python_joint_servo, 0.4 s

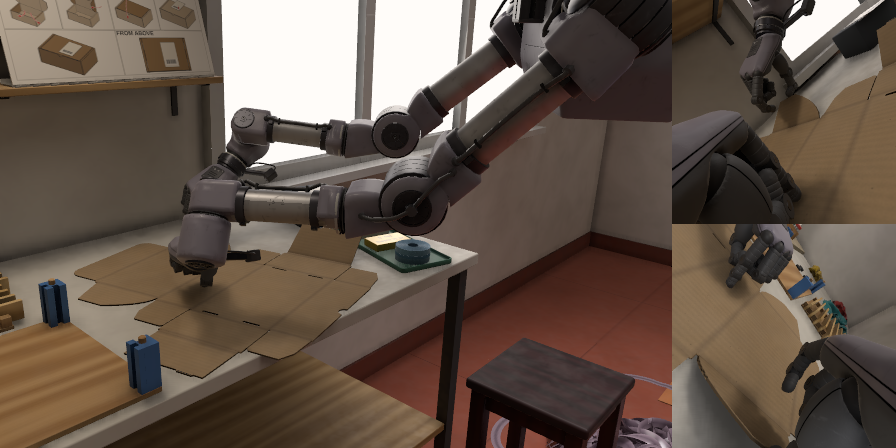R joints 42 4 53 40 -67 -79, 694 -208 44, 30 -1 -95, 40 91 12, 31, tips 15 15 109, 24 77 110, 5 44 74, -11 40 66, -27 37 59. L joints 36 -10 52 49 -63 -75, 632 -3 13, 16 -36 -92, -38 84 -39, 0, tips 21 -44 81, 21 -49 125, 5 -43 75, -11 -40 66, -27 -38 59. Torso joints 454. Base. Camera 303 1026 472, 8 -95 -31, -100 -9 3
right.servo_j([0.737, 0.063, 0.920, 0.701, -1.162, -1.382])
right.gripper.move(0.031)
right.move_thumb(0.015, 0.015, 0.109)
right.move_index(0.024, 0.077, 0.110)
right.move_middle(0.005, 0.044, 0.074)
right.move_ring(-0.011, 0.040, 0.066)
right.move_little(-0.027, 0.037, 0.059)
left.servo_j([0.632, -0.174, 0.907, 0.850, -1.102, -1.311])
left.gripper.move(0.000)
left.move_thumb(0.021, -0.044, 0.081)
left.move_index(0.021, -0.049, 0.125)
left.move_middle(0.005, -0.043, 0.075)
left.move_ring(-0.011, -0.040, 0.066)
left.move_little(-0.027, -0.038, 0.059)
torso.move(0.454)
base.move(0.000, 0.000, 0.000)

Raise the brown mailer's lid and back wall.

right.servo_j([0.742, 0.030, 0.953, 0.664, -1.179, -1.340])
right.gripper.move(0.027)
right.move_thumb(0.015, 0.018, 0.107)
right.move_middle(0.005, 0.044, 0.075)
right.move_little(-0.027, 0.037, 0.060)
left.servo_j([0.621, -0.177, 0.880, 0.840, -1.083, -1.331])
left.move_thumb(0.022, -0.044, 0.081)
left.move_index(0.021, -0.055, 0.126)
left.move_little(-0.027, -0.038, 0.060)
torso.move(0.453)
